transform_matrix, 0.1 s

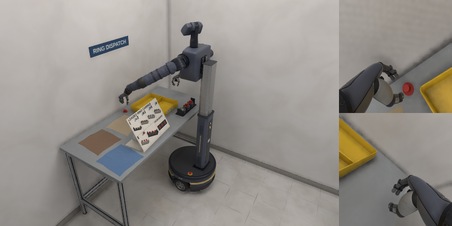R 401 -281 137, 0 0 -100, 100 9 0, 28, tips 15 25 124, 24 68 125, 7 68 125, -10 40 66, -22 39 59. L 639 309 101, -1 0 -100, -100 0 1, 44, tips 15 -17 124, 24 -76 126, 6 -76 125, -10 -40 66, -22 -39 60. Base. Camera -905 1826 1246, 47 -72 -51, -84 -55 0
right matrix: -0.086 0.996 0.000 0.401 0.996 0.086 -0.001 -0.281 0.000 0.000 -1.000 0.137; gripper: 0.028; thumb: 0.015 0.025 0.124; index: 0.024 0.068 0.125; middle: 0.007 0.068 0.125; ring: -0.010 0.040 0.066; little: -0.022 0.039 0.059
left matrix: -0.002 -1.000 -0.008 0.639 -1.000 0.002 -0.004 0.309 0.004 0.008 -1.000 0.101; gripper: 0.044; thumb: 0.015 -0.017 0.124; index: 0.024 -0.076 0.126; middle: 0.006 -0.076 0.125; ring: -0.010 -0.040 0.066; little: -0.022 -0.039 0.060
base: 0.000 0.000 0.000

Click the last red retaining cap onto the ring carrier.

right matrix: -0.086 0.996 0.000 0.401 0.996 0.086 0.000 -0.281 0.000 0.000 -1.000 0.137; little: -0.022 0.039 0.060
left matrix: 0.005 -1.000 -0.001 0.643 -1.000 -0.005 0.000 0.308 0.000 0.001 -1.000 0.068; little: -0.021 -0.039 0.060
base: 0.000 0.000 -0.001
